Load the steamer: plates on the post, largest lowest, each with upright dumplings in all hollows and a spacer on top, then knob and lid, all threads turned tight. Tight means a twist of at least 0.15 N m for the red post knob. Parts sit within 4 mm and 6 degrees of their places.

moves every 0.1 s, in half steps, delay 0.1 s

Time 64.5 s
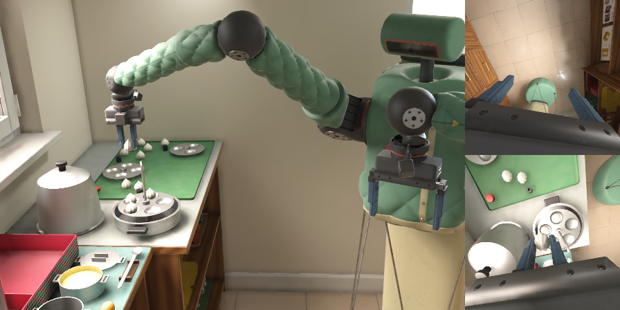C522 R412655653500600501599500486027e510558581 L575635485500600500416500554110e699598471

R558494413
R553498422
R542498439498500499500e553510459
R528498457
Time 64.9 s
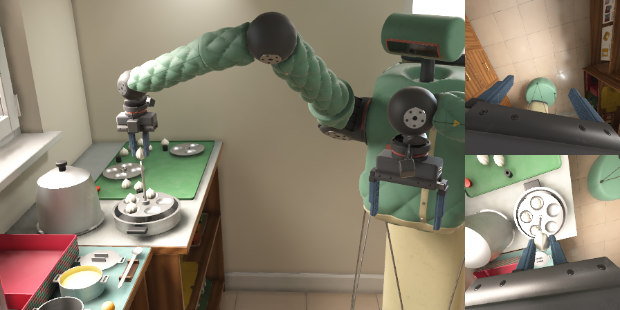C522 R424655635500600501599500486028e525558570 L575635485500600500416500554110e699598471

R519498475
R510498487
R504498495
R502498501
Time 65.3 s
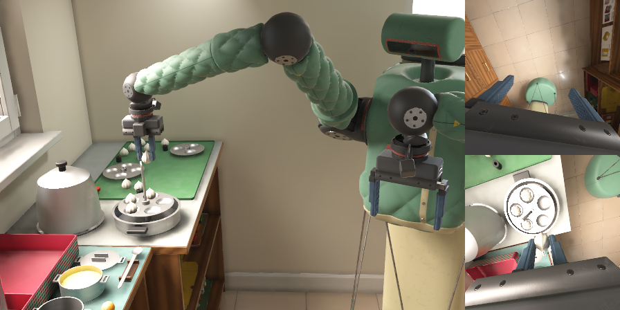C522 R427655630500600500599500486028e528558568 L575635485500600500416500554110e699598471

hold
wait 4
R499498504
R498500506
hold
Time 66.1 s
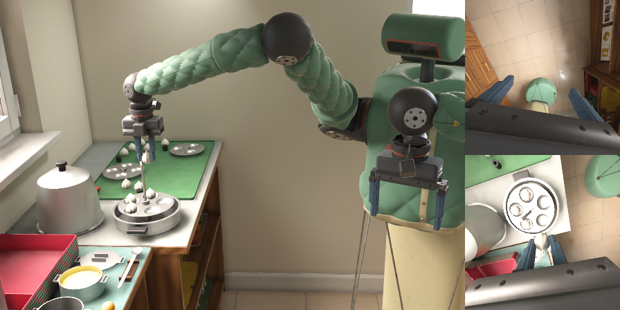C522 R427655630500600500599500486028e528558568 L575635485500600500416500554110e699598471

hold
hold
R501506503
R501518503
R500538504
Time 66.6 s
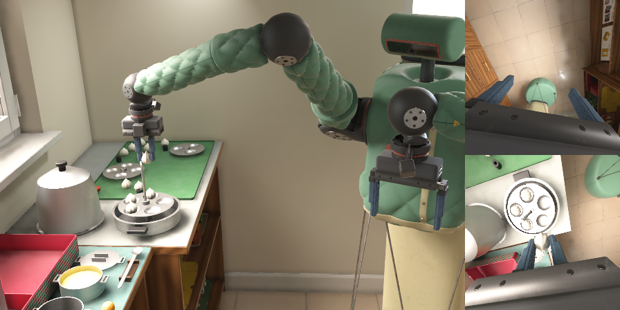C522 R427657630500600500599500486028e527559568 L575635485500600500416500554110e699598471

R500558504
R501580503e468538489
R501592503e462540491
R501594503
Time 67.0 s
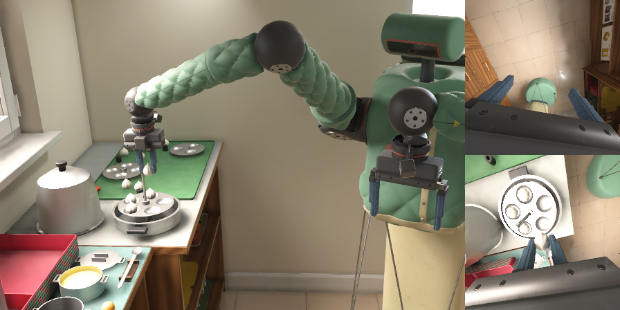C522 R427673630500600500599500486028e521564567 L575635484500600500416500554110e699598471

R501588503
R501576503
R501558503
R501542503
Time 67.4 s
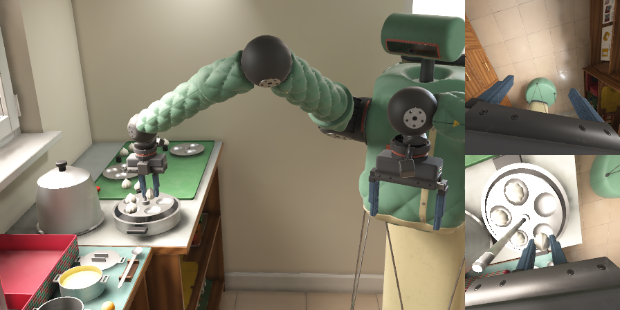C522 R427688630500600500599500486028e515572565 L575635485500600500416500554110e699598471

R502528501e486520497
R502518501
R501512503500500500517
hold
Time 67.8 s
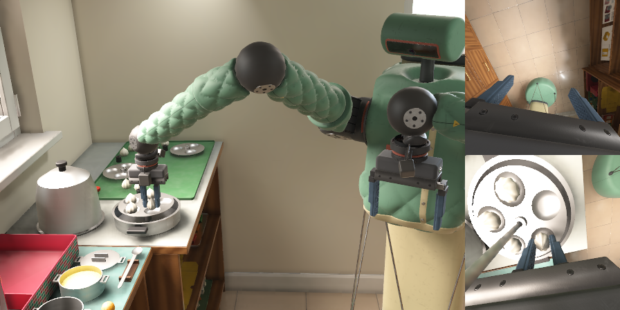C522 R427695631500600500599500486028e512574566 L575635485500600500416500554110e700598471

hold
hold
hold
hold
hold
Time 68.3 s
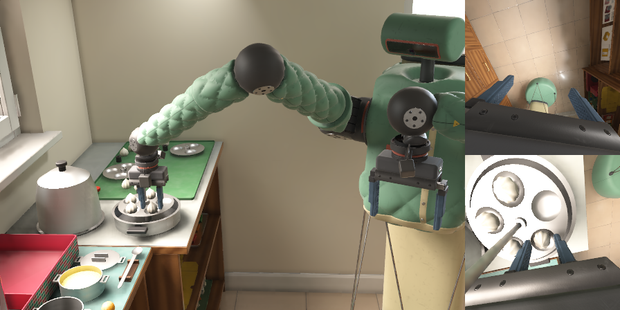C522 R427695631500600500599500486045e512574566 L575635485500600500416500554110e699598471

R502490501
R502480501
R501462503
R501450503
R501452503
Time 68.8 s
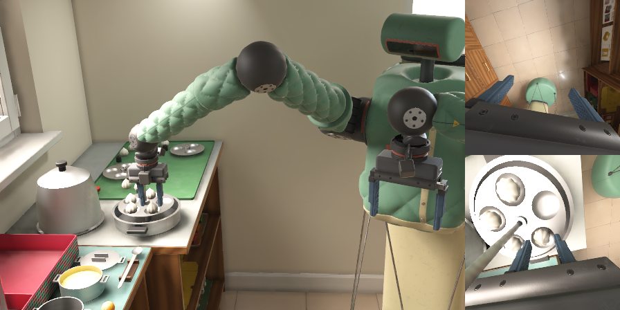C522 R427690631500600500599500486045e515571566 L575635485500600500416500554110e699598471

R500460500500500500503
R500476500
R500492500497500501500
R500506500
